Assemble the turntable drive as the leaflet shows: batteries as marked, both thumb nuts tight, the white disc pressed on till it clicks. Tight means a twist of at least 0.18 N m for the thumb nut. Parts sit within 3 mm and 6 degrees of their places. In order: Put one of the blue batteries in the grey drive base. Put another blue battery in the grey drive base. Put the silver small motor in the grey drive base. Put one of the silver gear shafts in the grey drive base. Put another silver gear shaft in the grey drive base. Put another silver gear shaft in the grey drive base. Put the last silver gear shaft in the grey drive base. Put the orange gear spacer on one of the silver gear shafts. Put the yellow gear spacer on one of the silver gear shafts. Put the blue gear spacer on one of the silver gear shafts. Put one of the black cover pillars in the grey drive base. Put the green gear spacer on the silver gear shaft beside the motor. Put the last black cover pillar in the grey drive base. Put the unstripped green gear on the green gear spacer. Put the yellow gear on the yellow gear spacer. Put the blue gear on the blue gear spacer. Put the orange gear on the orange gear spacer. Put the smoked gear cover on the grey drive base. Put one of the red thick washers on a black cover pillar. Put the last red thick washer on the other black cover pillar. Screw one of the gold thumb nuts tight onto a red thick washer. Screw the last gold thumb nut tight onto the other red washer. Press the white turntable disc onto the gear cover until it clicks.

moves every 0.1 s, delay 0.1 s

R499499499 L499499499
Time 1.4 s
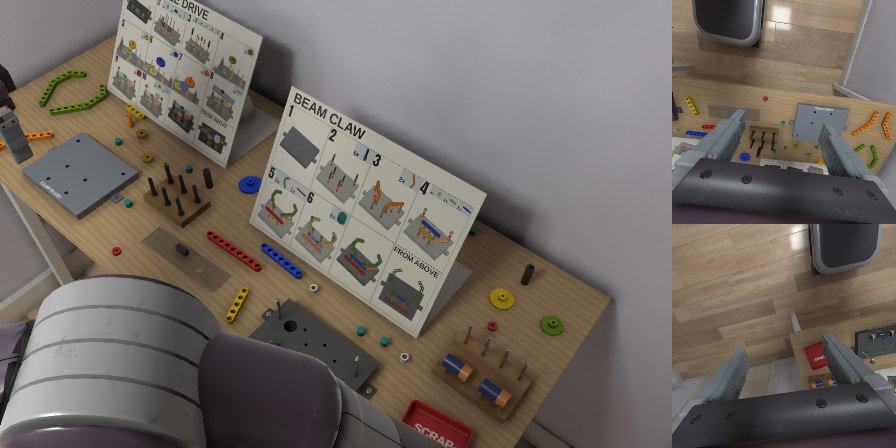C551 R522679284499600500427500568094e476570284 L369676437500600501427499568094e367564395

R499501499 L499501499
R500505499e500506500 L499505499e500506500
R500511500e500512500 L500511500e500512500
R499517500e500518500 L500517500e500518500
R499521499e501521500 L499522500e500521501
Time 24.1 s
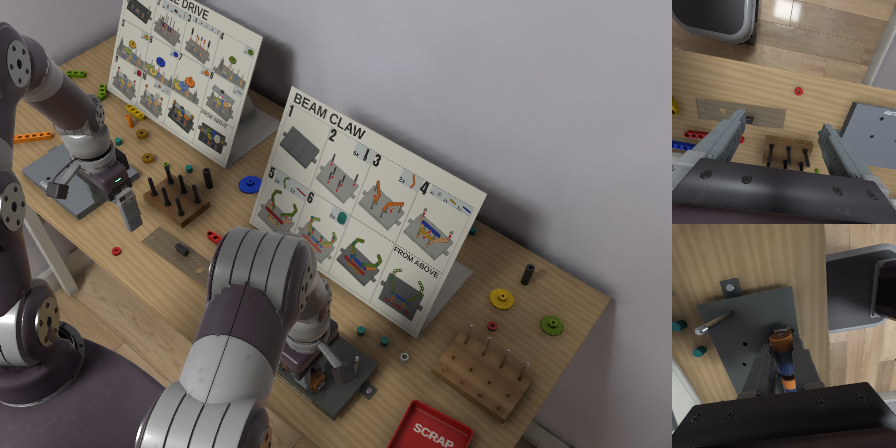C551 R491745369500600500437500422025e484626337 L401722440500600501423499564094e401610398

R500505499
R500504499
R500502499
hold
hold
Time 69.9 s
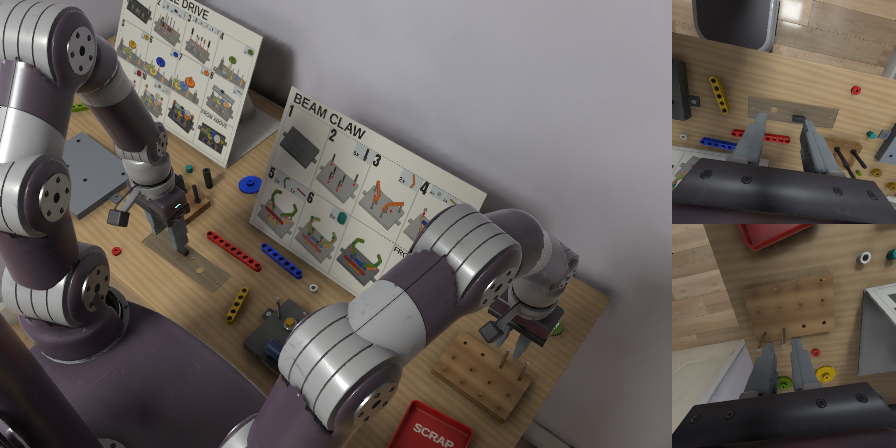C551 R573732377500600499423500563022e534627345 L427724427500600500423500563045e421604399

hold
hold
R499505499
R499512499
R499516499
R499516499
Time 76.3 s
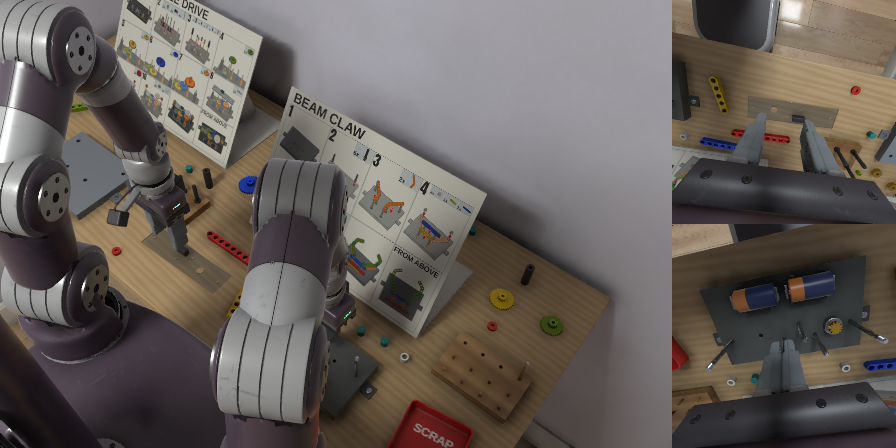C551 R497741386500600499423501563005e493621356 L427724427500600500423500563045e421604399

R500499499
hold
hold
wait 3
R500499499500500500515
R500499499500500500509
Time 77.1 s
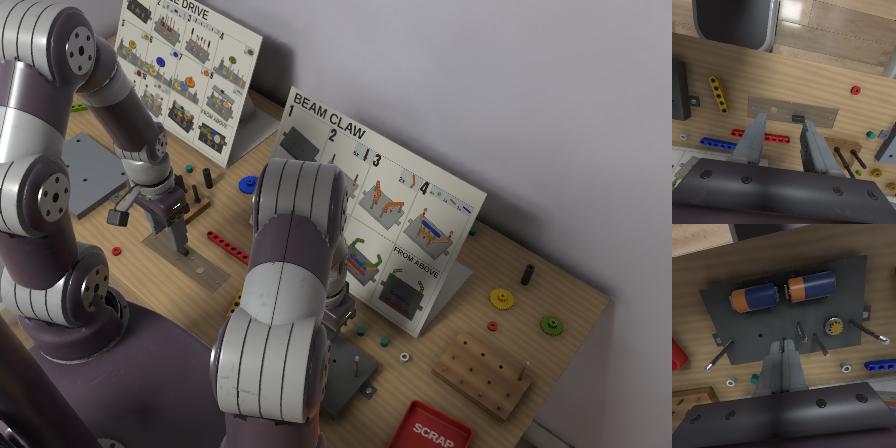C551 R497741386500600499423501563005e493621356 L427724427500600500423500563045e421604399

hold
hold
hold
R500491499
R500479499
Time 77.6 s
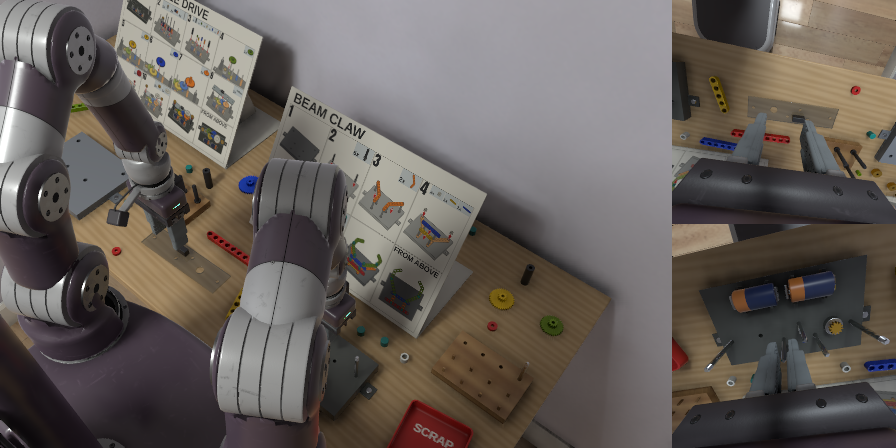C551 R497741386500600499423501563014e493621356 L427724427500600500423500563045e421604399

R504465498
R510456496500500500508
R525460494
R541474491
R552488490
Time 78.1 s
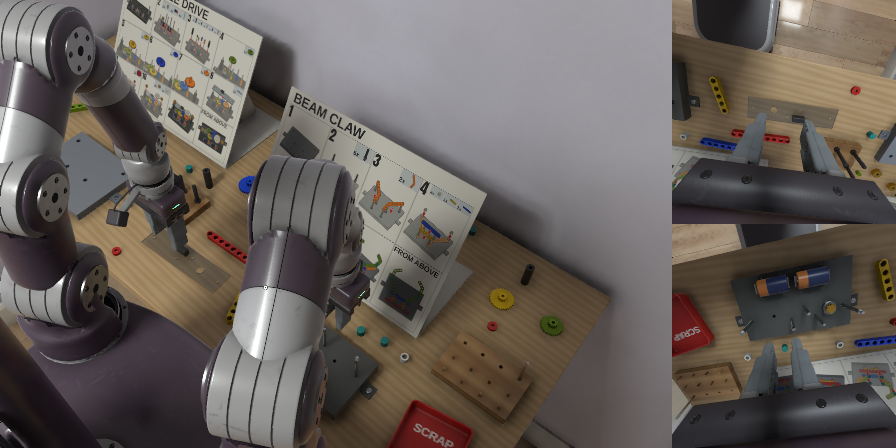C551 R504723384500600500423500563022e494610346 L427724427500600500423500563045e421604399

R556497489
R556502489
R557503489
R557503488
R557502488
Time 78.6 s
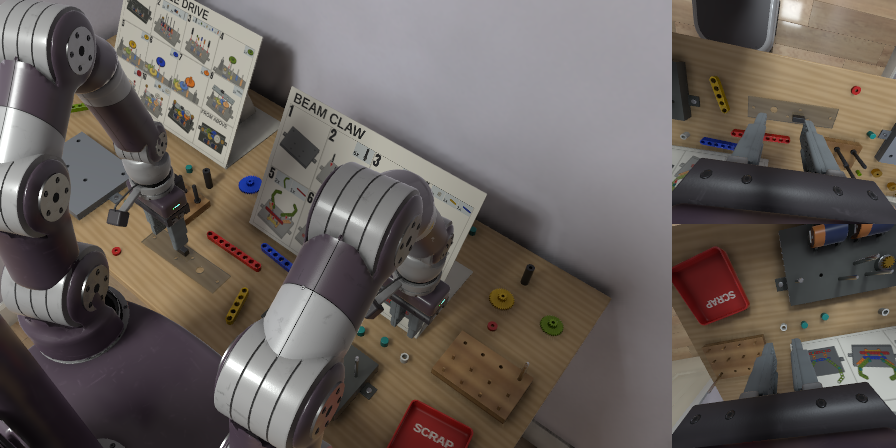C551 R532722379499600499423499563022e508610343 L427724427500600500423500563045e421604399

R557502488
R557503488
R556503489
R556503489
R554505489
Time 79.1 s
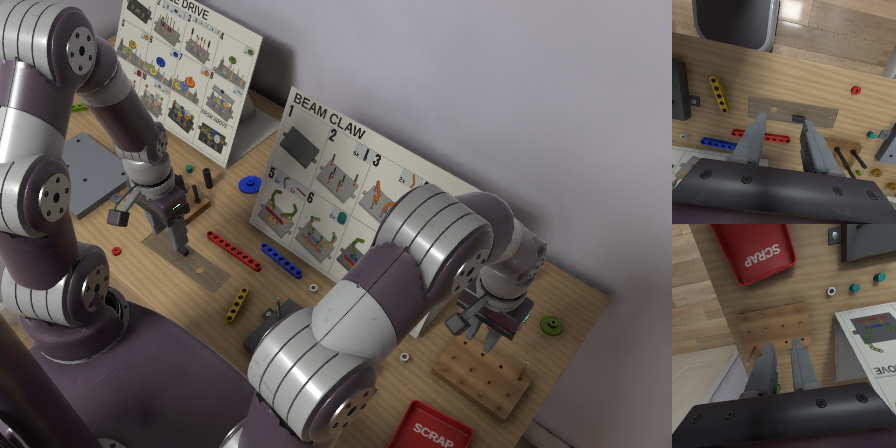C551 R562724374499600499423499563022e524617342 L427724427500600500423500563045e421604399

R550509490
R536515492
R516521496
R504517499
hold
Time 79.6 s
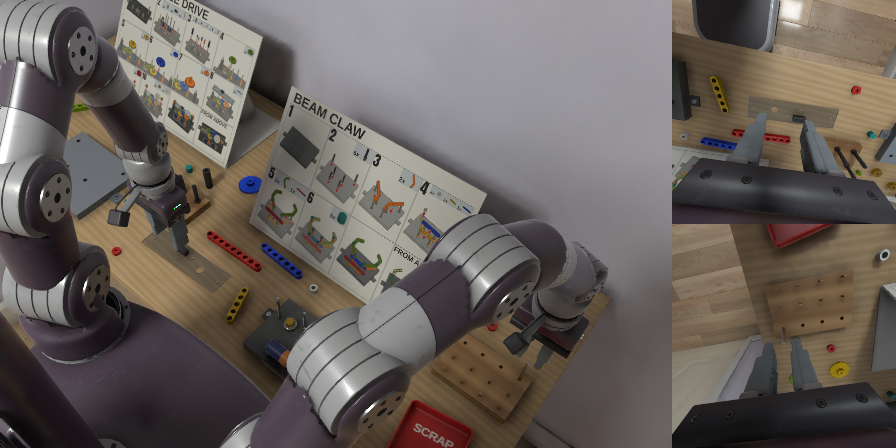C551 R579731371499600499423500563022e537627341 L428724427500600500423500563045e421604399

hold
R499499499
hold
R500504499
R500510500
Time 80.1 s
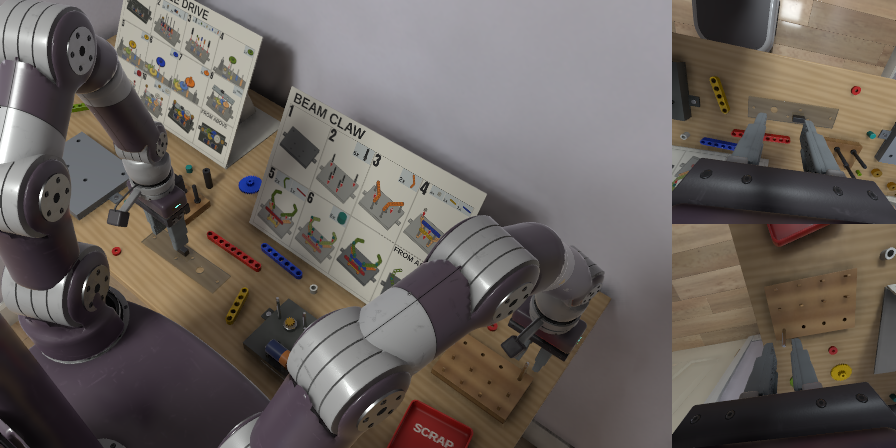C551 R579732371500600499423500563022e537628342 L427724427500600500423500563045e421604399

R500515500
R499516499
R499514499
R499512499
R499507499
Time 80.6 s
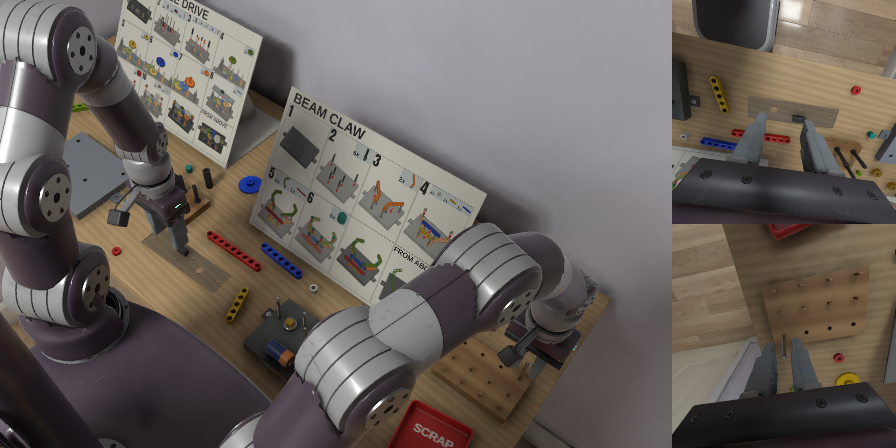C551 R579740371500600499423500563022e539633343 L427724427500600500423500563045e421604399

hold
hold
R500499500501500500478
hold
hold
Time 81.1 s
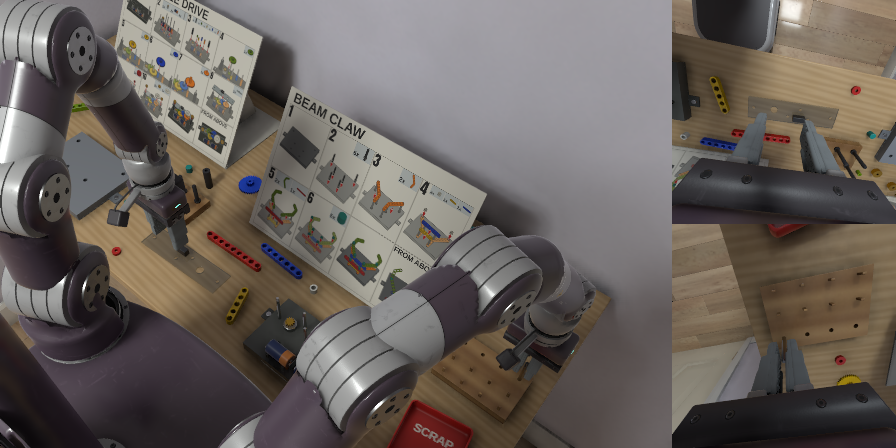C551 R580741371500600500423500563005e540634343 L427724427500600500423500563045e421604399

hold
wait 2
R499487499
R499472499
R499457499499500500500
R496449499
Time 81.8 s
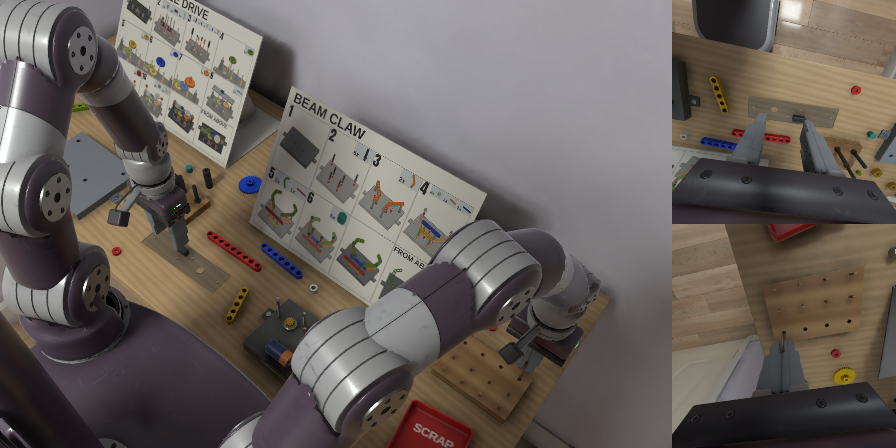C551 R579734371500600500423500563005e539630342 L427724427500600500423500563045e421604399

R485448501
R472454502
R458470504
R447485505
R442495505
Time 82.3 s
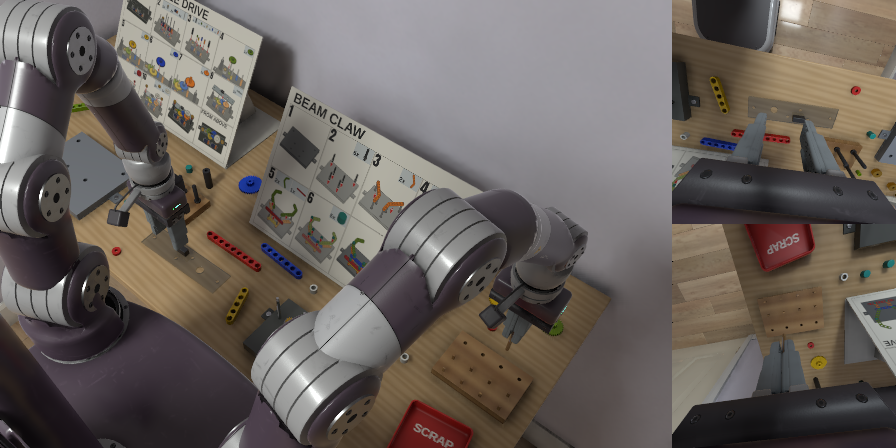C551 R566713372501600499423501563005e526614338 L427724427500600500423500563045e421604399

R441498505
R440499505
R440500505
R441500504
R441499504
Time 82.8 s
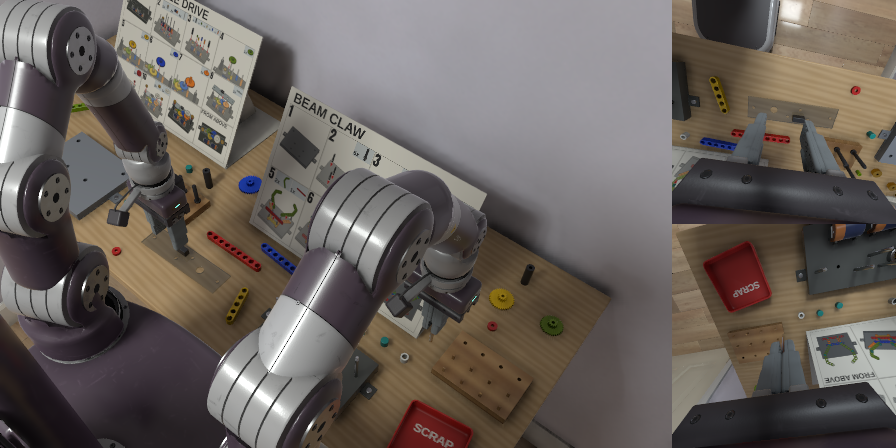C551 R536713375501600499423502563005e509606336 L427724427500600500423500563045e421604399

R440499504
R441502505
R445512505
R453524504
R469538502
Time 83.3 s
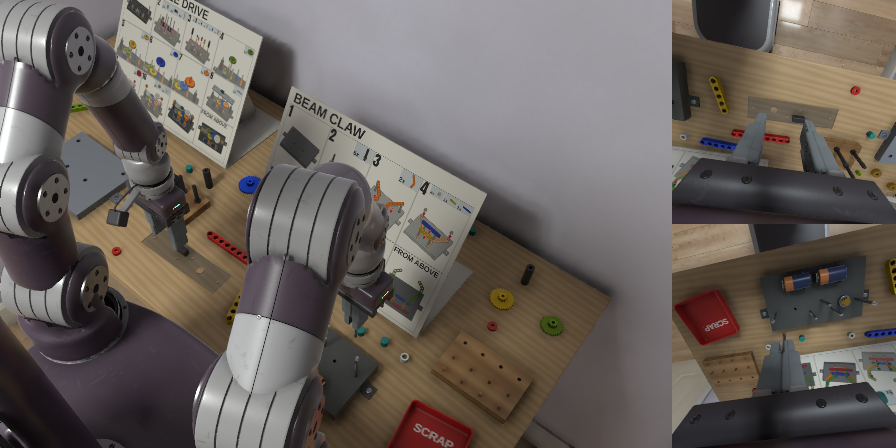C551 R507716378501600499423502563005e496603336 L427724427500600500423500563045e421604399

R486546500501500501500
R496541499
R499530499
R500516499
hold
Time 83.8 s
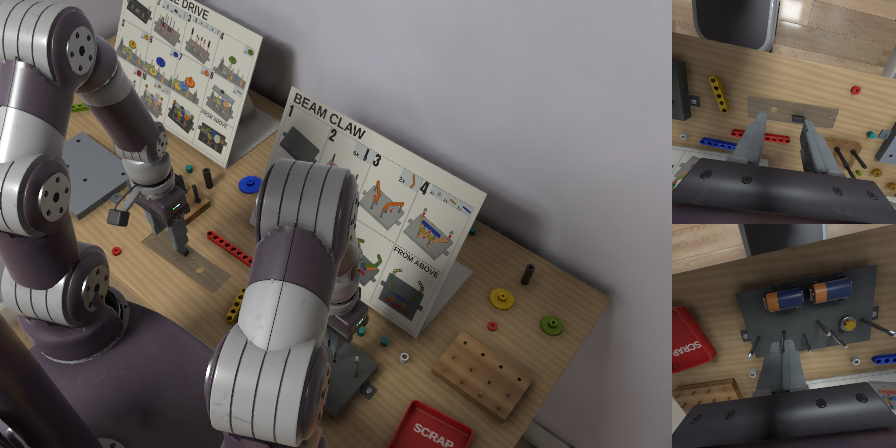C551 R501735378500600499423501563005e495614349 L427724427500600500423500563045e421604399

hold
hold
R500500499
R500502499
R500503499
R500504500
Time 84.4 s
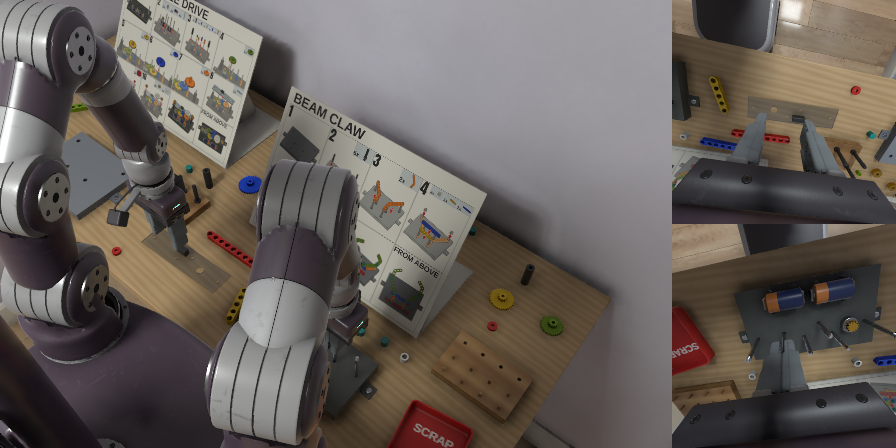C551 R501736378500600499423501563005e495615350 L427724427500600500423500563045e421604399

R500505499
R499505499
R500504499
R500504499
R500505499
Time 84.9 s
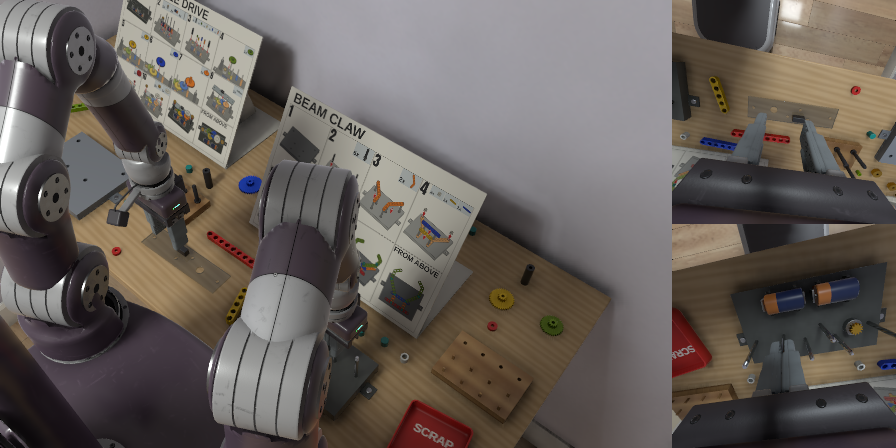C551 R501738378500600499423501563005e495617351 L427724427500600500423500563045e421604399

R500505499
R500504499
R500504499
R500504499
hold
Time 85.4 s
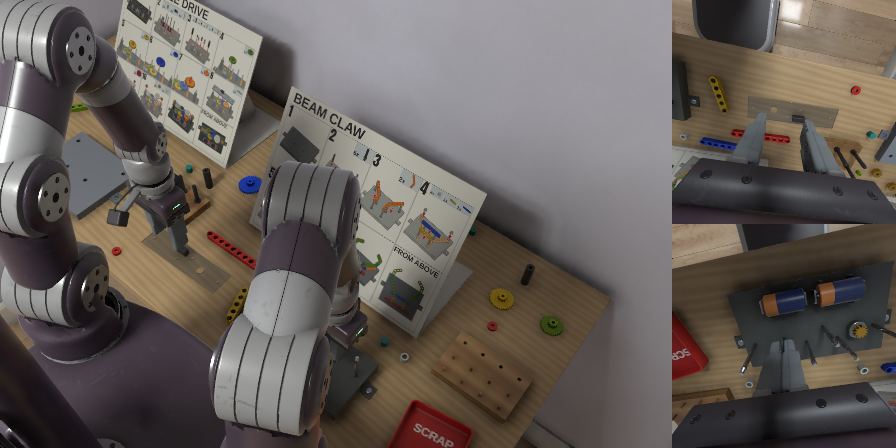C551 R501741378500600499423501563005e496619353 L427724427500600500423500563045e421604399

R500499499
hold
hold
hold
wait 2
R500500499500500500514 L493499505
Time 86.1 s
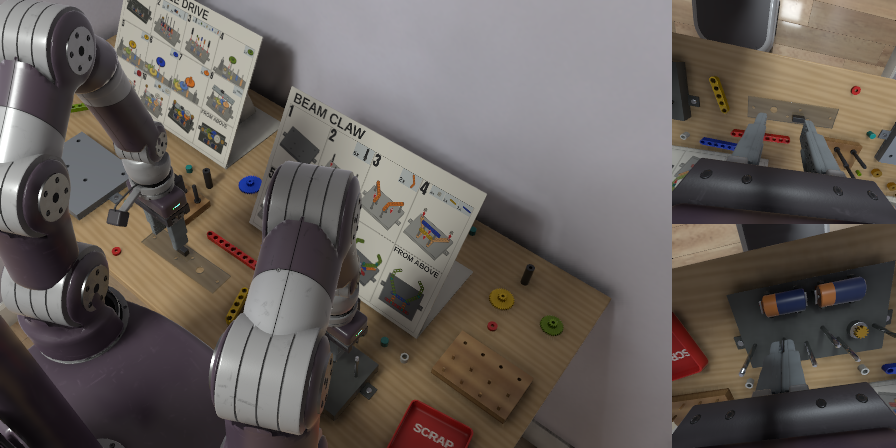C551 R501741378500600499423501563005e496619353 L427724427500600500423500563045e421604399

R500498499500500500509 L485499512
R500488499 L476499519
R499476500 L470499524
R496464502 L468499525
R492457506499500500511 L469499525
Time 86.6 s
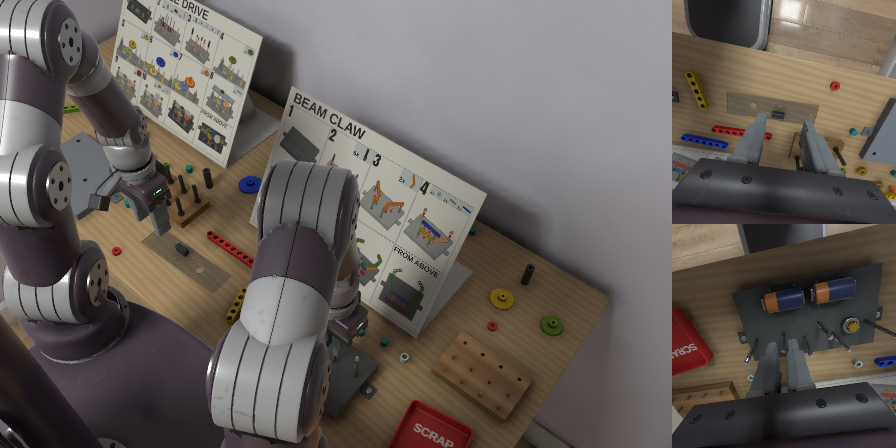C551 R501735378500600499423501563014e495616350 L417724436500600499423501563045e416605403

R482460515 L474499520
R472470525 L482499514
R465482532500500501500 L491499508
R462491535 L497499502
R461494536 L500499499501500500500
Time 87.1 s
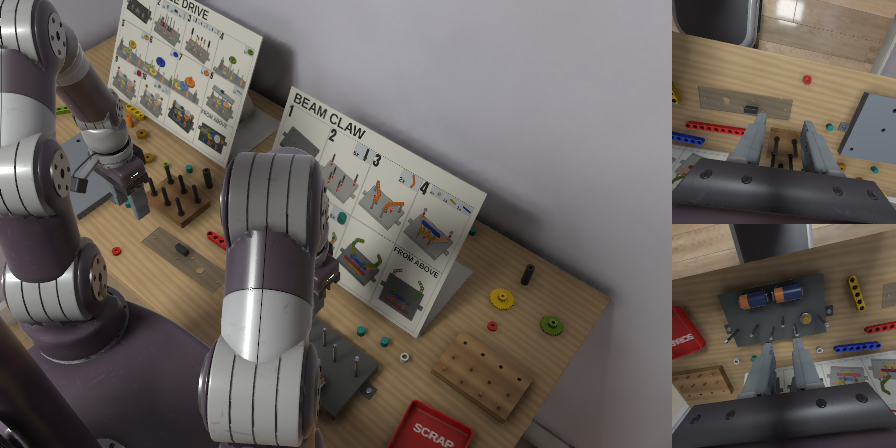C551 R488719390501600499423501564025e488608345 L407724444500600500423500563045e410608408

R461495535
R460495536
R460495536
R462496535 L500499499
R465496532
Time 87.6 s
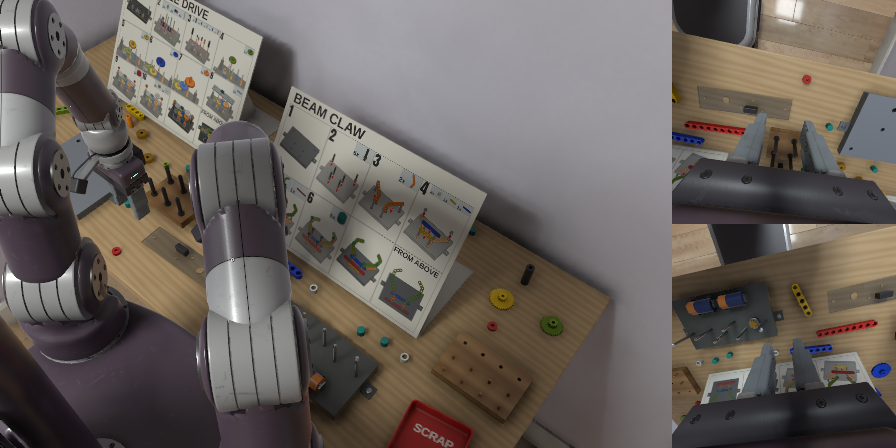C551 R468717409501600499423501564025e478614356 L407724444500600500423500563045e409607408

R471497525
R480497517
R489498509
hold
hold
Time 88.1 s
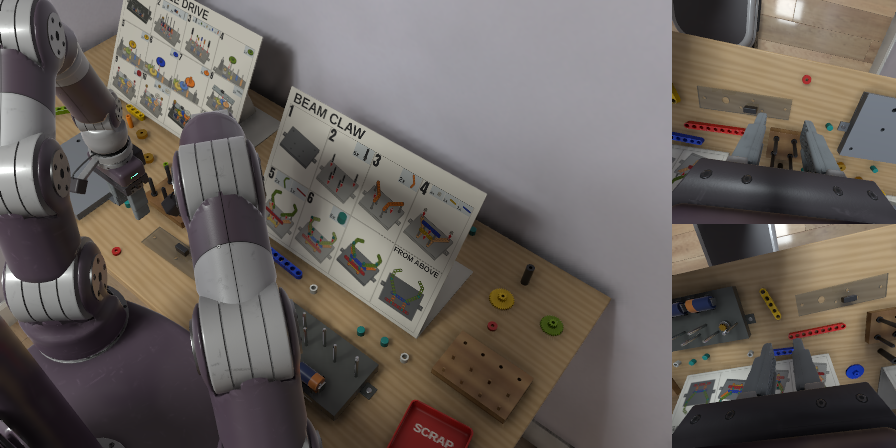C551 R457716420500600499423501564025e471621363 L407724444500600500423500563045e409607408

hold
hold
hold
B501504500
B503511500
R499500500 B506518500
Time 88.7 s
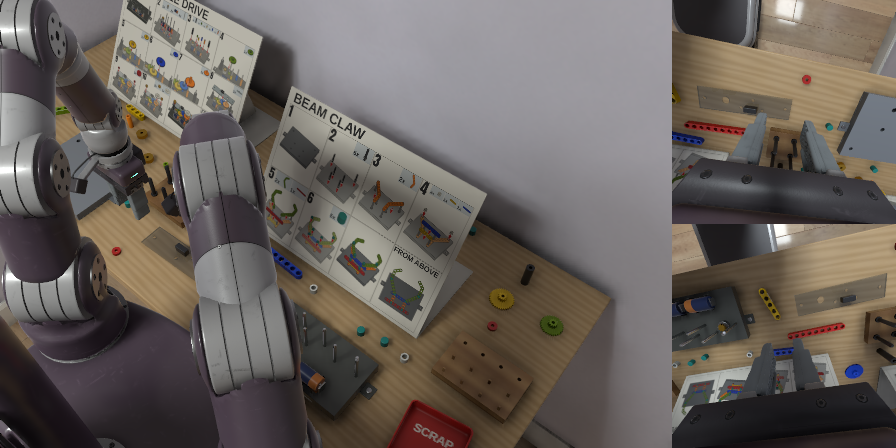C551 R457716420500600499423500564025e471621364 L407724444500600500423500563045e409607408

B508526500
B510534500
B513541500
B515547500
B516552500
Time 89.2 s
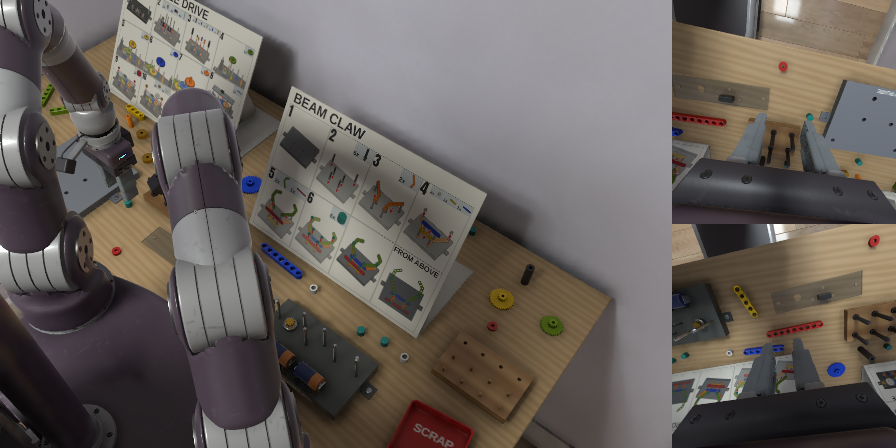C551 R448716433500600499423500564025e462621377 L398724457500600500423500563045e400607421

B518558501
B519561501
B520566500
B521567500
B522570500
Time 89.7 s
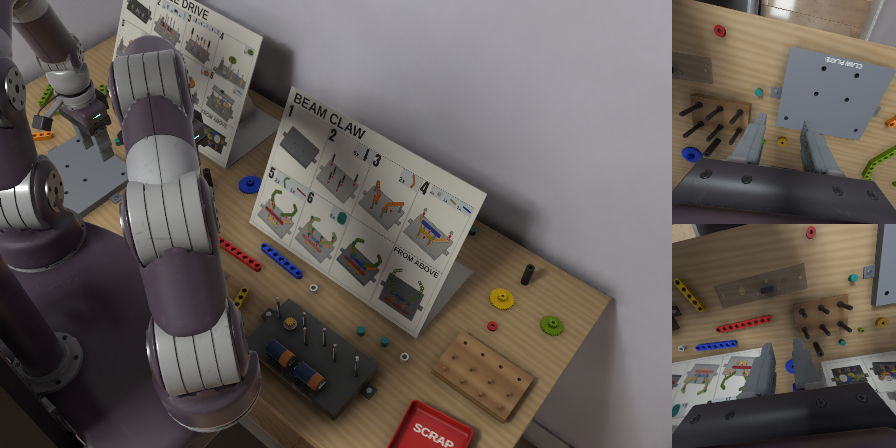C551 R430716460500600499423501563025e445621403 L380724484500600500422500563045e383607448

B522570501
B522571500
B522570500
B521568500
B519564501
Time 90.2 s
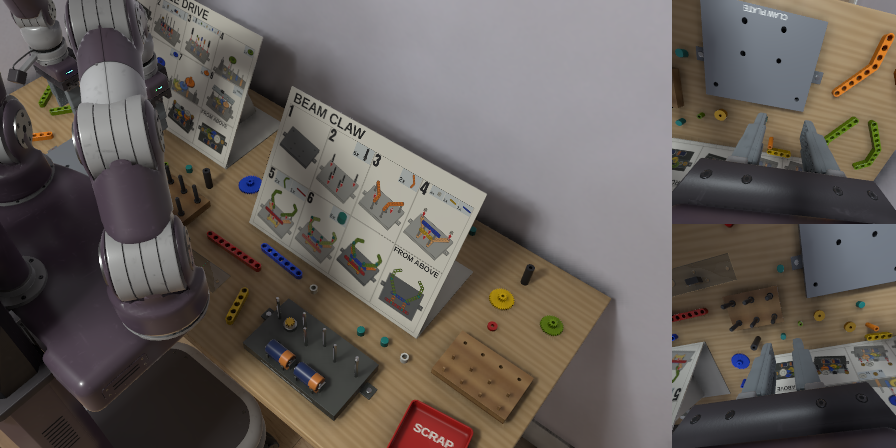C551 R409716492500600499423501563025e423621436 L358724516500600500422500563045e361607480

B518561501
B518557500
B516551500
B514546500
B512538500
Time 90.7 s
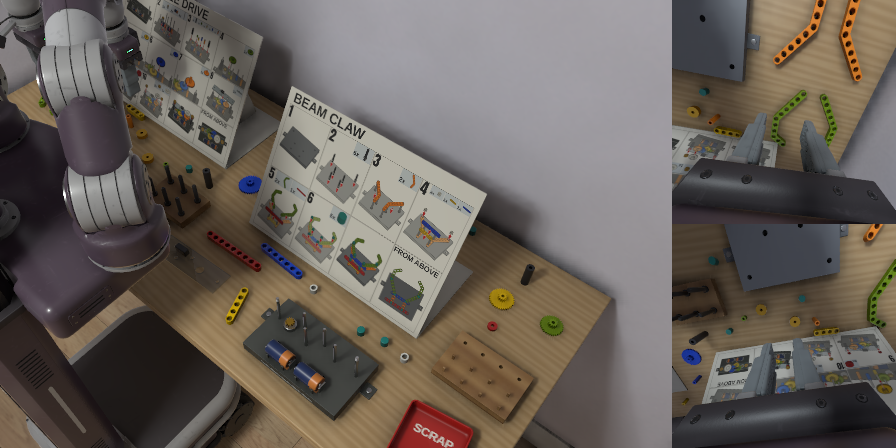C551 R390716519500600499423501563025e405621463 L340724543500600500422500563045e343607507

B510532500
B508525500
B505518500
B503509500
hold
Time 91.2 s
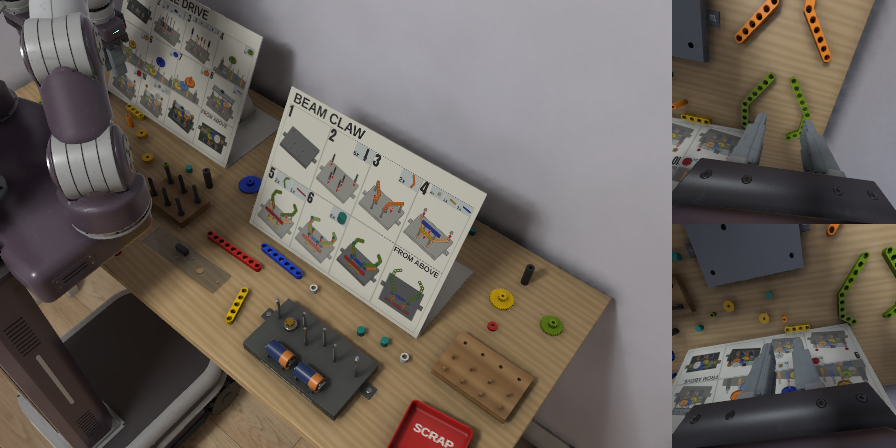C551 R381716533500600499423501563025e396621476 L331724557500600500422500563045e334607520

hold
hold
hold
hold
R500508498
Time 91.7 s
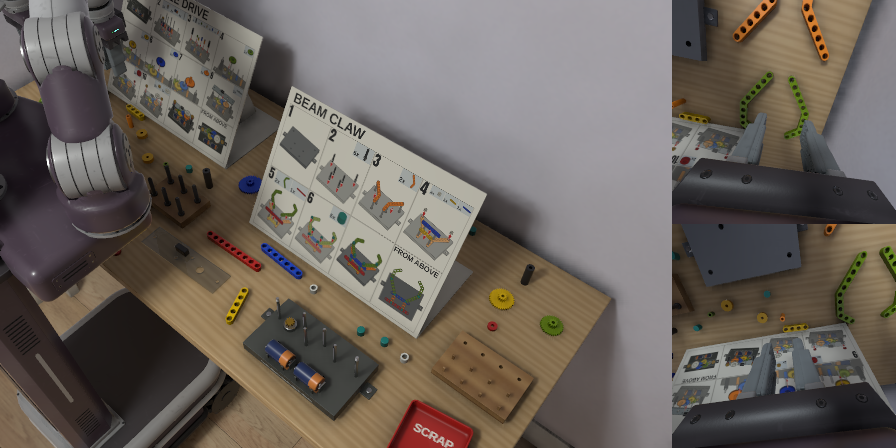C551 R381716533500600499423500563025e395621477 L330724557500600500422500563045e333607521

R500517496
R499528495
R499535495
R499537496
R499535497
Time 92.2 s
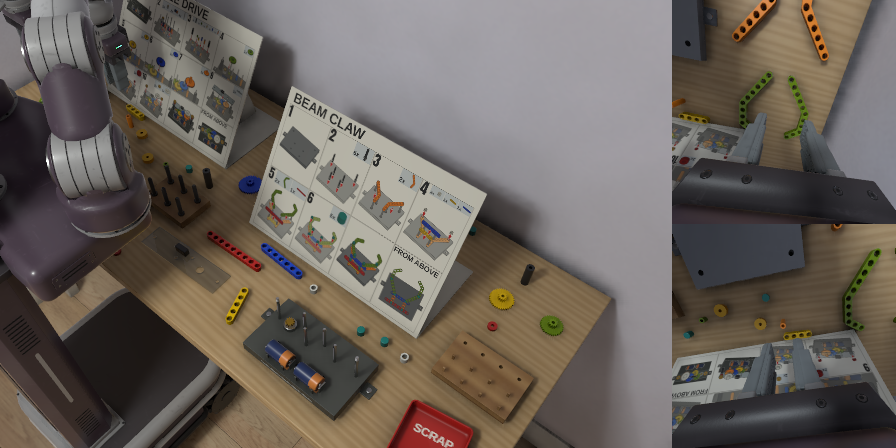C551 R381727532500600499423501563025e394626480 L330724557500600500422500563045e333607521

R500528498
R500520499
R500509499
R500502499
hold
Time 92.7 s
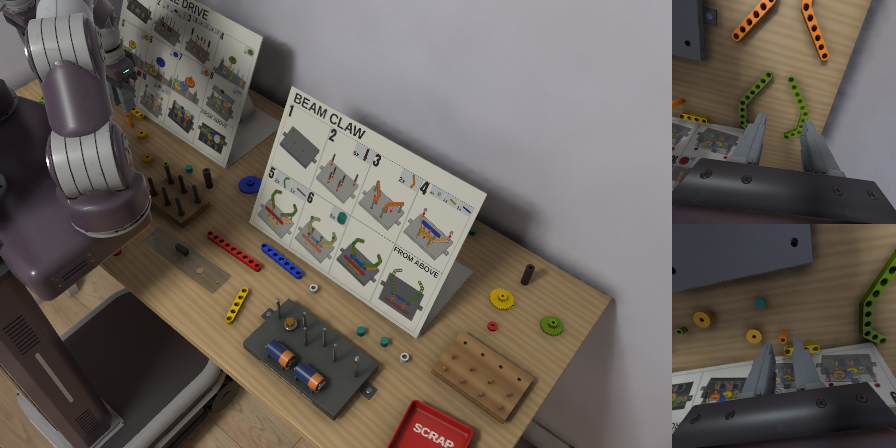C551 R381740532500600499423501563025e393634484 L330724557500600500422500563045e333607521

hold
hold
R500508498
R500516498500501500497
R501520498
R501518499501500500500
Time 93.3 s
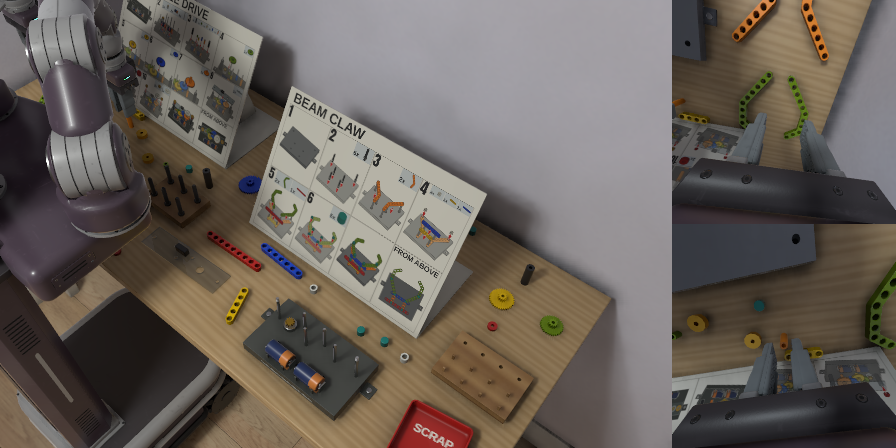C551 R381745531500600499423501564022e393637485 L330724557500600500422500563045e333607521

R500516498
R500513498
R500507499
hold
hold
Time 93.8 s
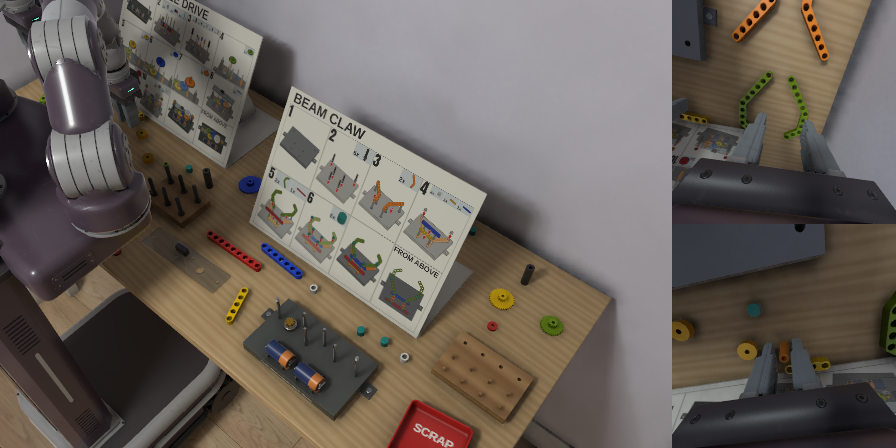C551 R381751531500600499423501564022e392642486 L330724557500600500422500563045e333607521

R500499499500500500478
hold
hold
hold
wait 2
R500486499
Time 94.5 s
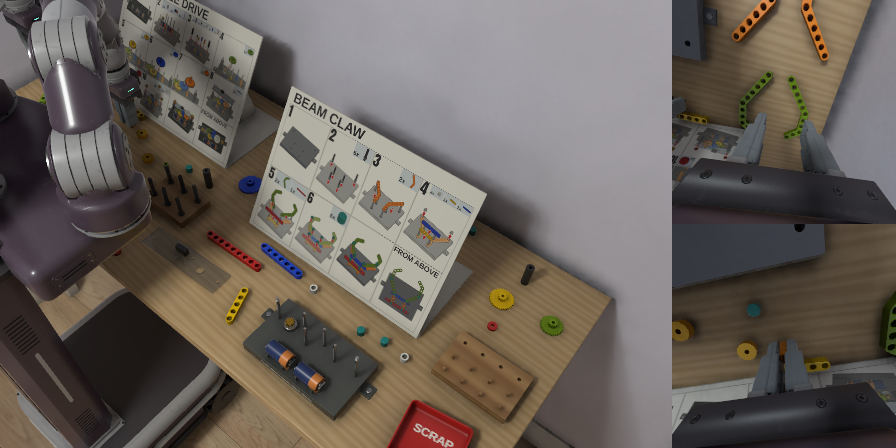C551 R381752531500600499423501564010e392642487 L330724557500600500422500563045e333607521

R500472499
R500458499
R502449497
R509446491
R518452483499500500500
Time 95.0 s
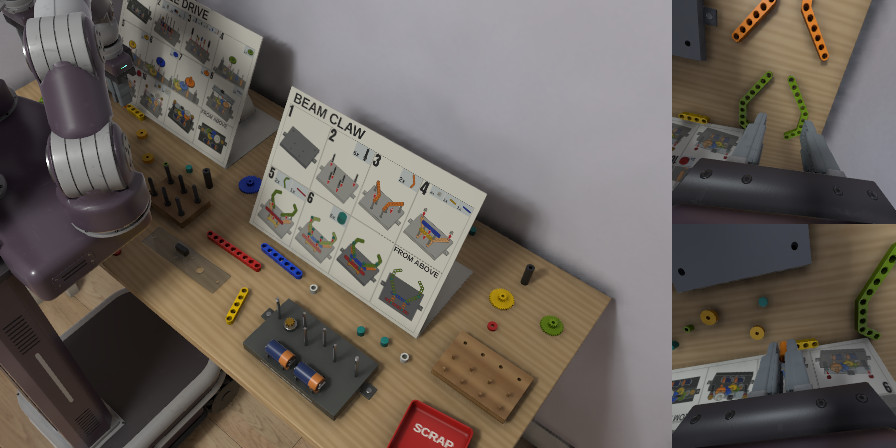C551 R381733531500600500423500564010e394631482 L330724557500600500422500563045e333607521

R530467473
R539483466
R543493462
R544498461
R545499460
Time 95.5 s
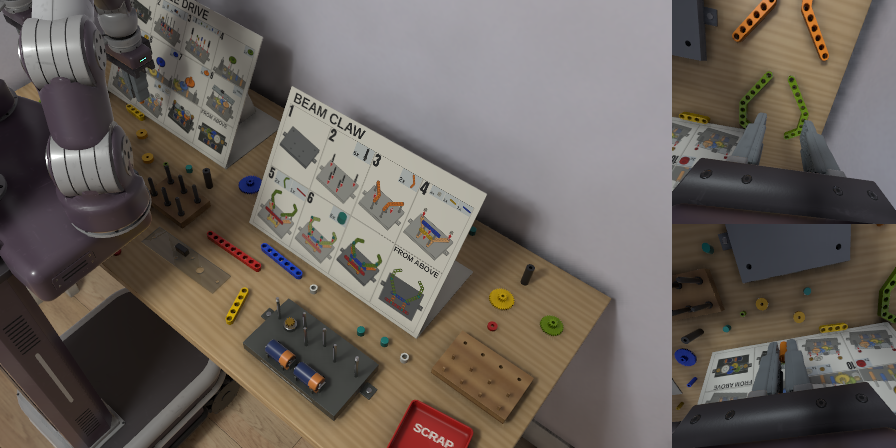C551 R399721516499600500423499564010e403614469 L330724557500600500422500563045e333607521

R546500460
R545500460
R545499460
R545499460
R544500460
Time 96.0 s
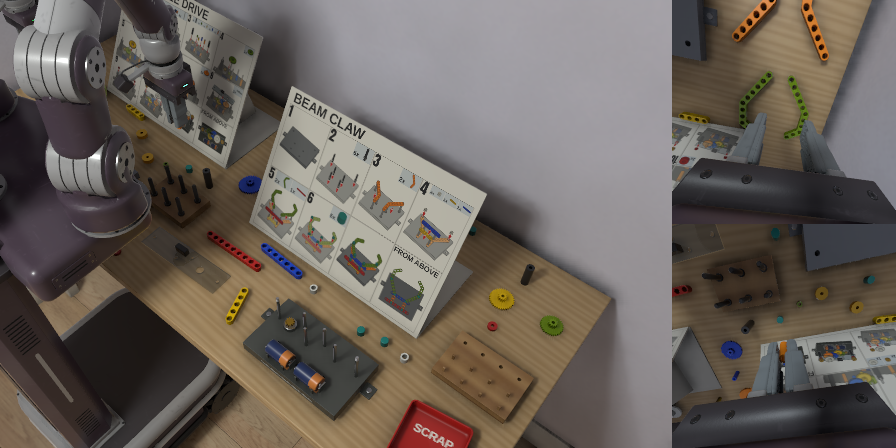C551 R422721496499600500423499564010e415607457 L330724557500600500422500563045e333607521

R545500460
R545500460
R544500459
R544500458
R542499456
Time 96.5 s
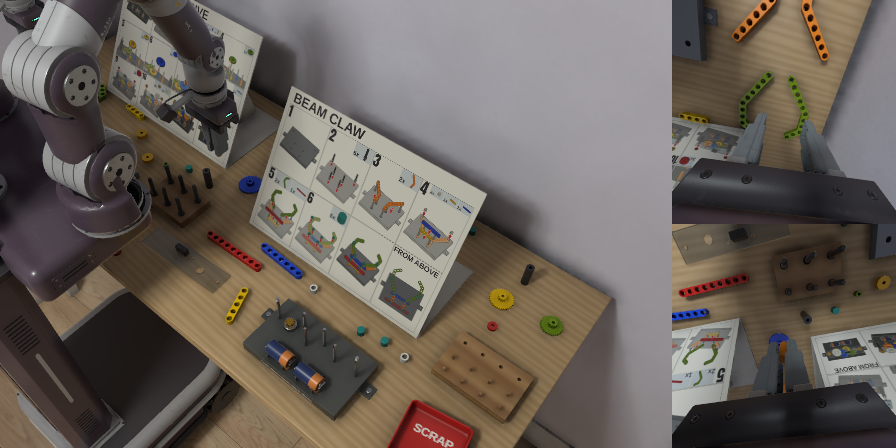C551 R445721476498600500423499564010e426604446 L330724557500600500422500563045e333608521

R540499455
R538500453
R536500452
R534500449
R532500448 L500499499
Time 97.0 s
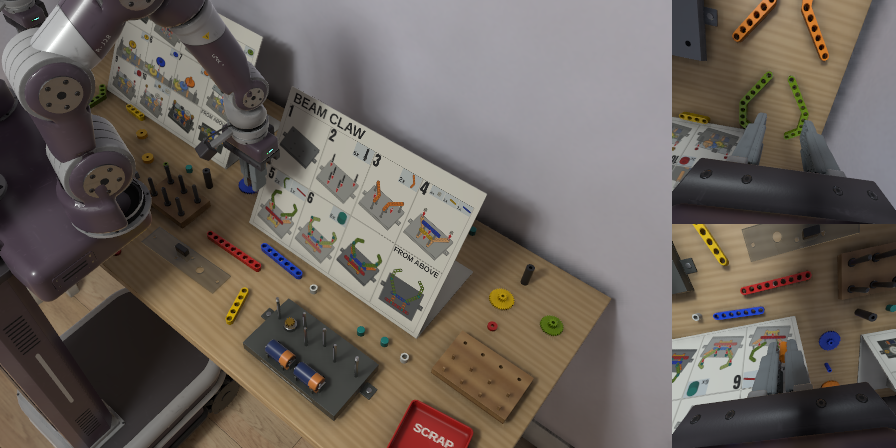C551 R464721453498600501423498564010e435603435 L330724557500600500422500563045e333608521

R530499447
R528499446
R525500446
R525500445
R525500445
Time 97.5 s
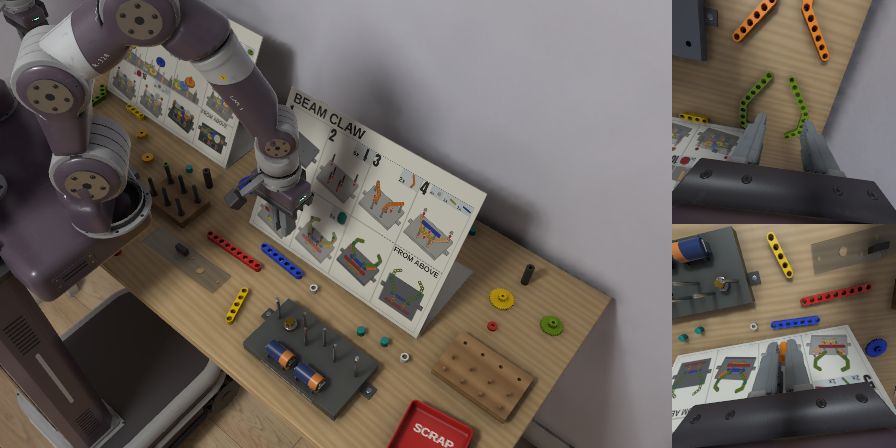C551 R479721426499600501423498564010e443604423 L331724557500600500422500563045e333607521

R524500446
R524500446
R524499445
R525499444
R524501446
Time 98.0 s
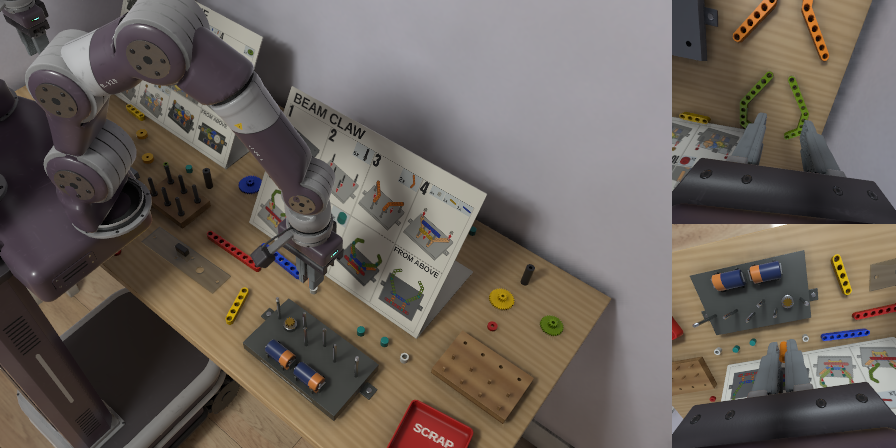C551 R492721398499600501423499564010e451608410 L331724557500600500422500563045e333607521

R523506449499500499500
R520512457
R511518473
R504521489
R500515498
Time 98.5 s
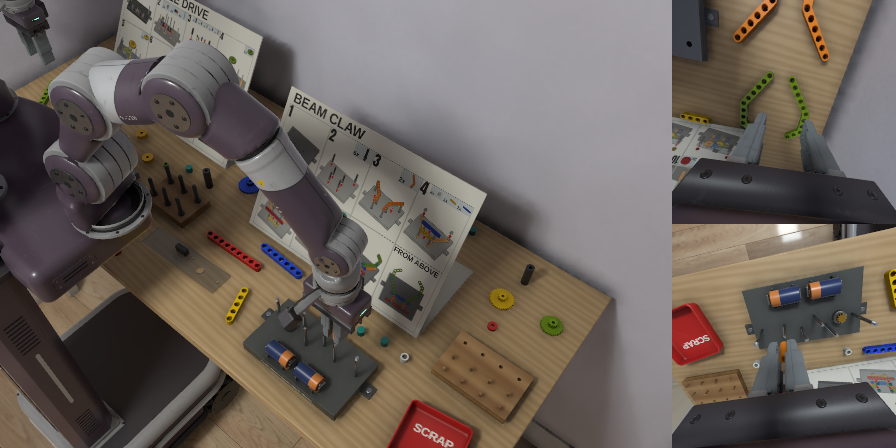C551 R501727378499600500423499563010e459617397 L331724557500600500422500563045e333607521

hold
hold
hold
hold
R499501501
R497502502
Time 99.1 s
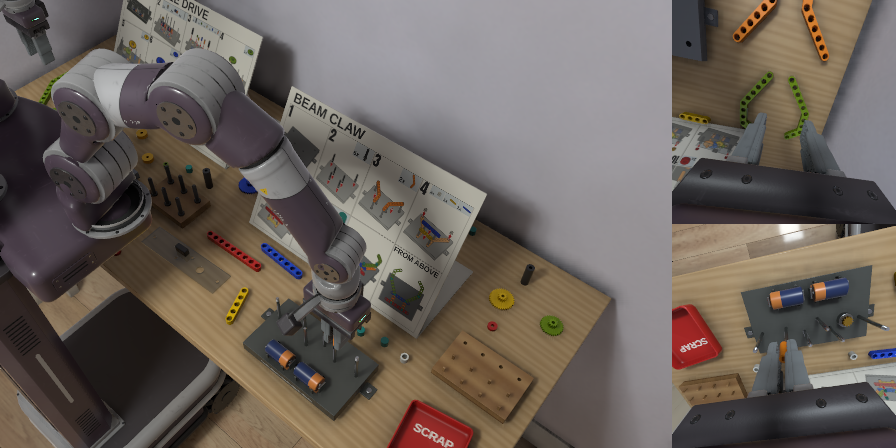C551 R501730378500600500423500564010e461619396 L331724557500600500422500563045e333607521

R497503502
R499504501
R500505500
R500505500
R499505500
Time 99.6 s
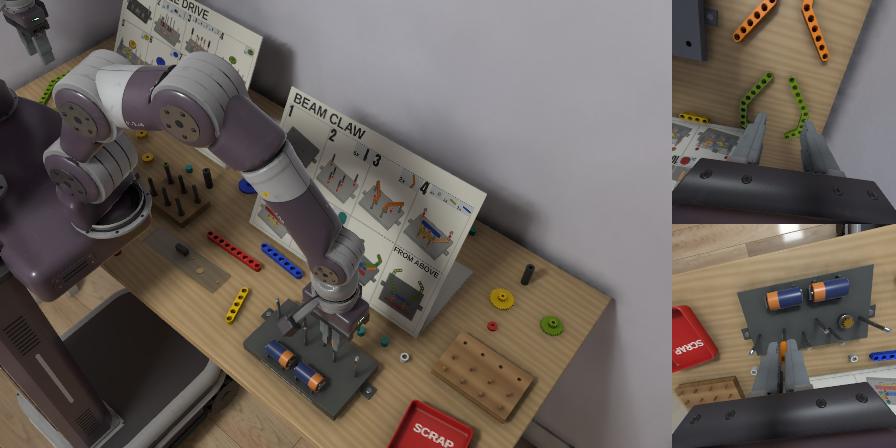C551 R501732379500600500423500564010e461620396 L331724557500600500422500563045e333607521

R499505500
R499505500
R499505500
R500505500
R500505499
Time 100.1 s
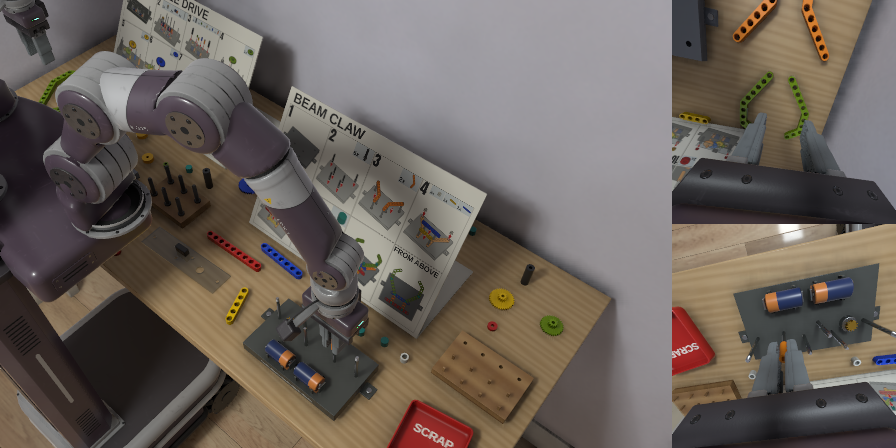C551 R501735379499600500423500564010e463622396 L331724557500600500422500563045e333607521

R500505500
R499505500
R499504500
R499504500
R500505500
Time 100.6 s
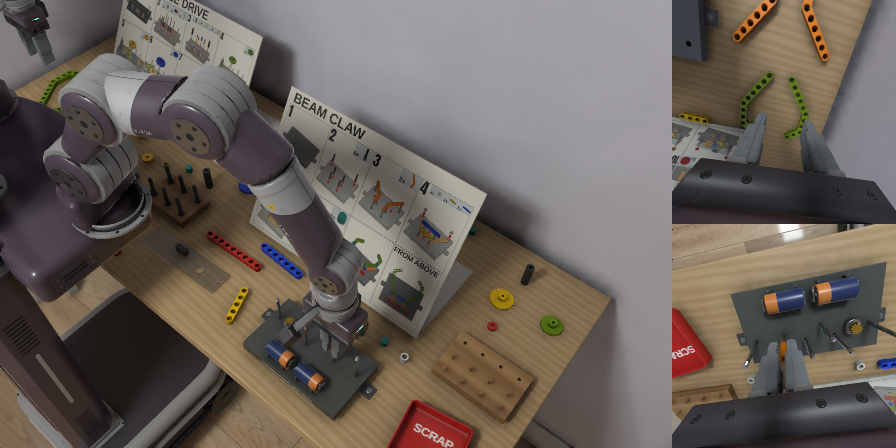C551 R501738379500600500423500564010e464624395 L331724557500600500422500563045e333607521

R500505500
R499505500
R499505500
R499505500
R499505500
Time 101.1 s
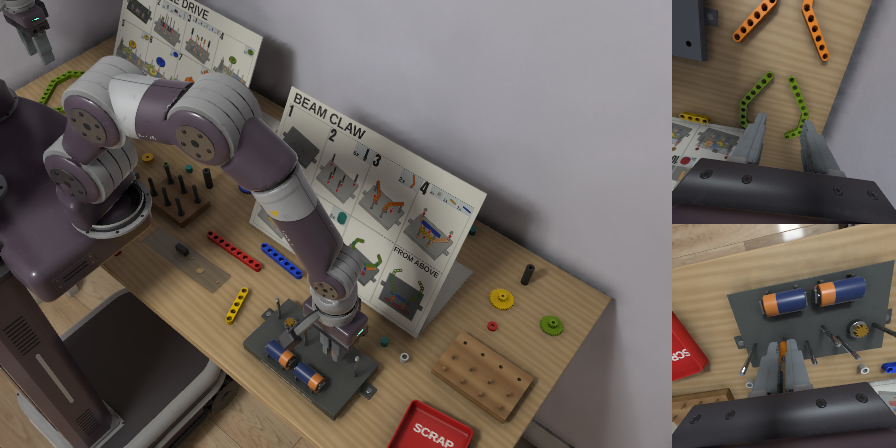C551 R501741379499600500423500564010e465626395 L331724557500600500422500563045e333607521

R500505500
R500505500
R500505500
R499504500
R499504500
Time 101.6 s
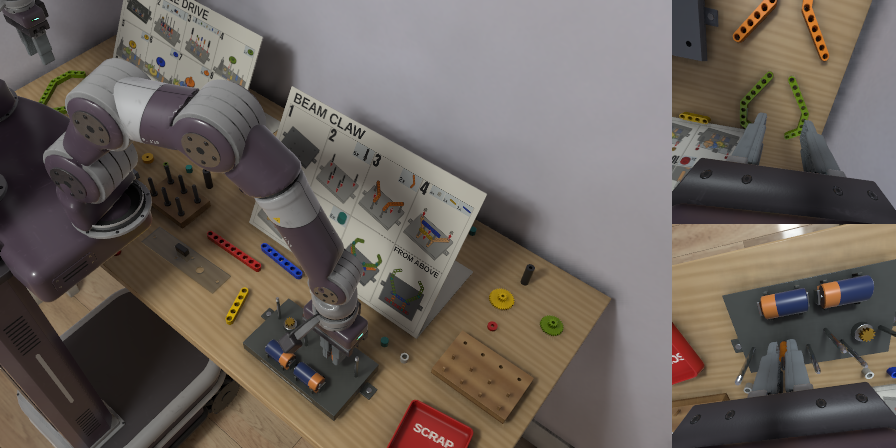C551 R501745379499600500423500564010e466629394 L331724557500600500422500563045e333607521

R499504500
R500503500
hold
hold
R499500500500500500514
